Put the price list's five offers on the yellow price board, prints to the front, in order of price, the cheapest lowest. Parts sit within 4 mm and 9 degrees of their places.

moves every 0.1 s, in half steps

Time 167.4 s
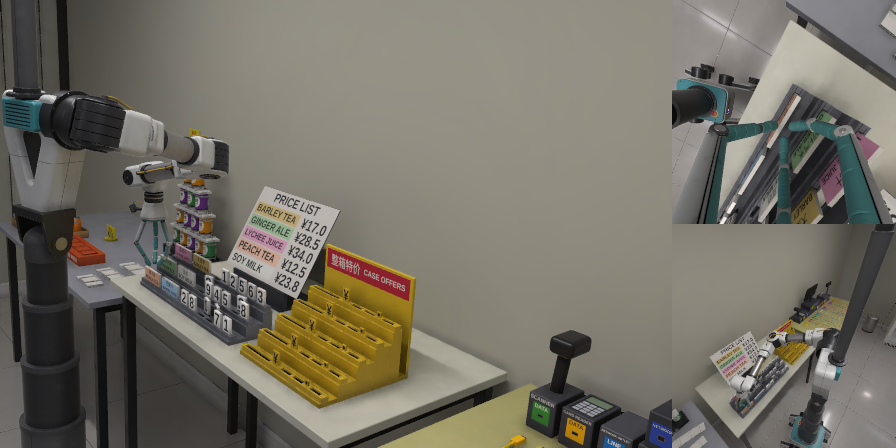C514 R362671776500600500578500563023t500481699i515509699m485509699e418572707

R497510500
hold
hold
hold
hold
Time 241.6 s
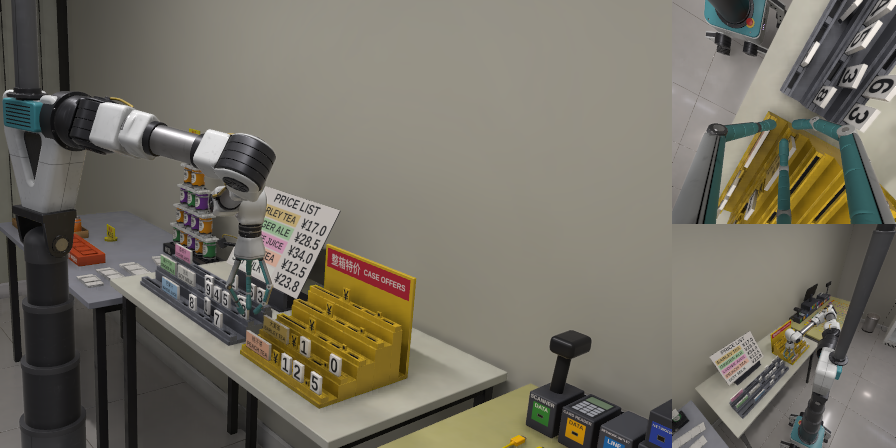C514 R450665673501600501577499563027t500480699i517511699m483510699e458554590

R396508597
R401512590499500502500
R412520579
R429528564
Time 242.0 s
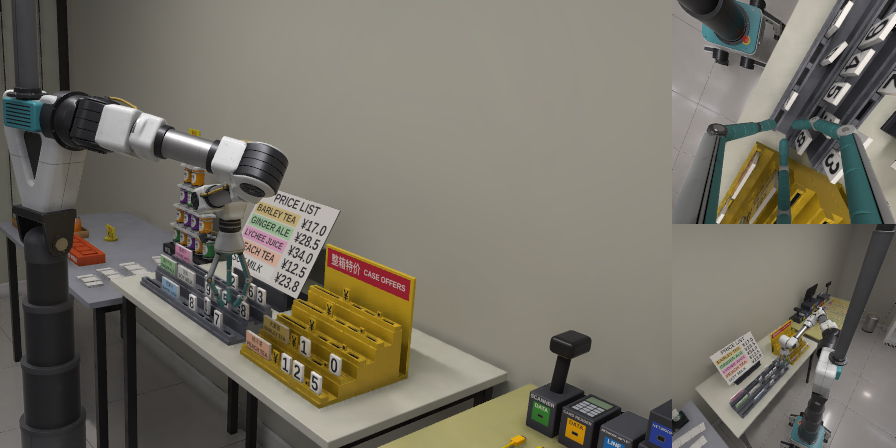C514 R435667688500600500577500563027t500480699i517511699m483510699e463561608

R453532542e506524558
R474530521
R490520507
hold
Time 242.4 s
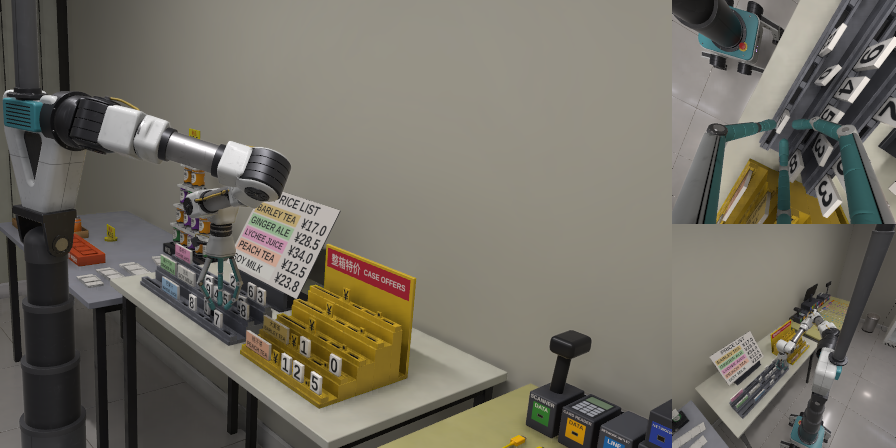C514 R429672693500600500577500564027t500480699i517511699m483510699e463564616

hold
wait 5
R498498499
hold
hold
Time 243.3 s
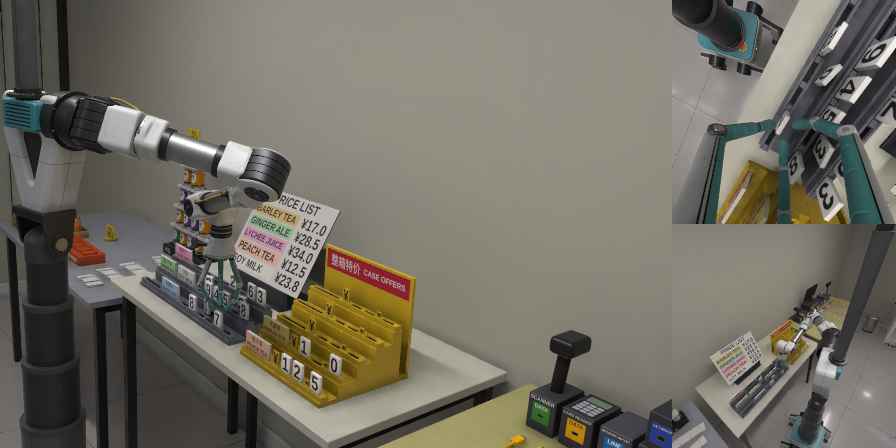C514 R429673693500600500577500563027t500480699i517511699m483510699e463564616

R498508499
R497520500498502499500
R497534500
R497542500t500502500i499499500m501499500
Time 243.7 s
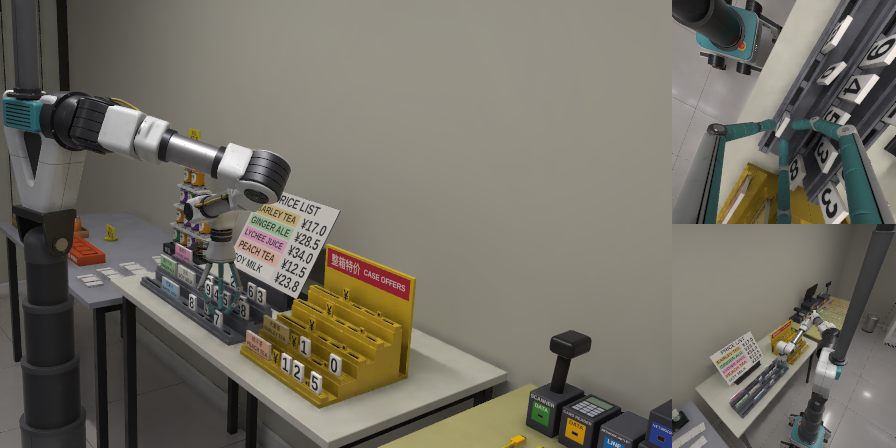C514 R429677693500600499578500563027t500480699i517511699m483510699e463566617

R497538500t500504500i497497500m503498500
R497528500t500504500
R497516500t500504500i497498500m503499500
Rt500504500i496498500m503498500
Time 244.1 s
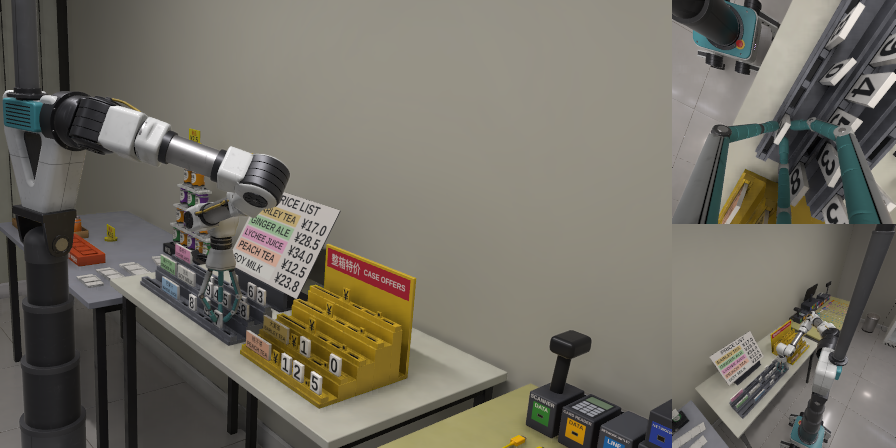C514 R430681693500600499578500563019t500485699i514508699m486508699e463568618

Rt500504500
Rt500504500i496498500m503498500
Rt500499500i496498500
R496494499t500499500i501500500m503498500
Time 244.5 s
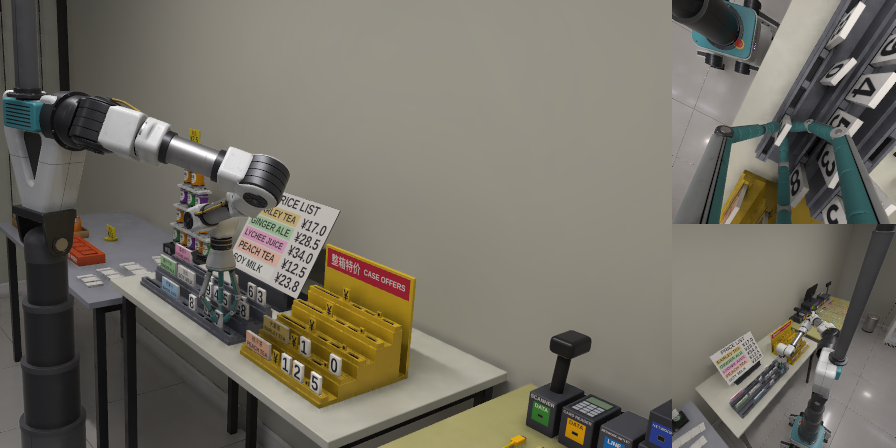C514 R430681693500600499578500563012t500487700i510506699m489507699e463569619

R496480499m503498500
R498462499i502501500m503498500
R505438494m504498500
R518420483t500502499i498499499m501499499
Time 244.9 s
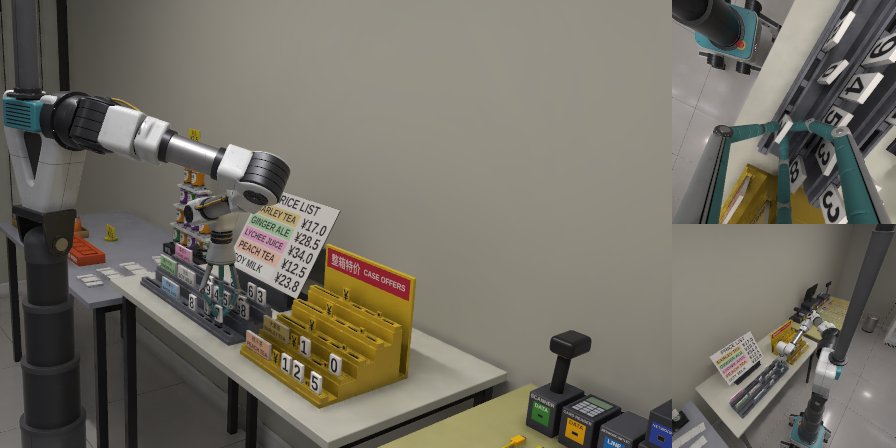C514 R430677693500600500578500563012t500486700i512507699m492505699e463567617

R542416459t500506498i493496498m505497498
R567424435t500510496i488493495m510494495
R588440414t500511497i489493496m512492495
R600452405t500511497i493494497m509491496
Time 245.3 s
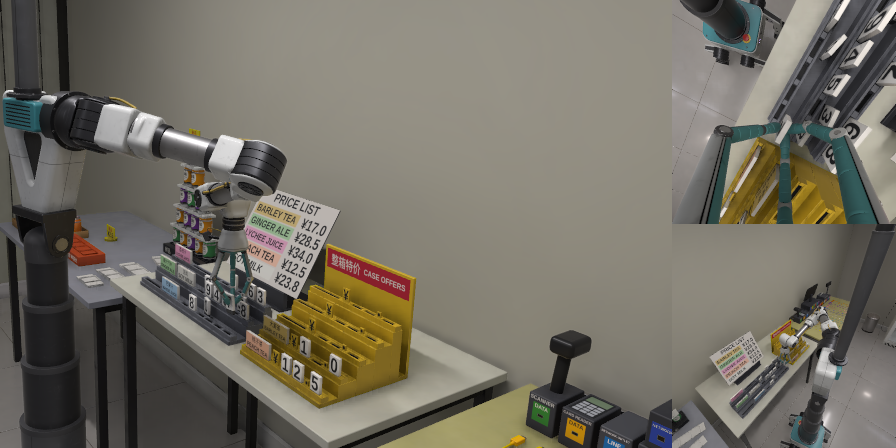C514 R441664683500600500578500563004t500488699i506505697m496505698e462559603

R605464399499500502500
R608468399i494494497m508490496
R608470399
R608470399
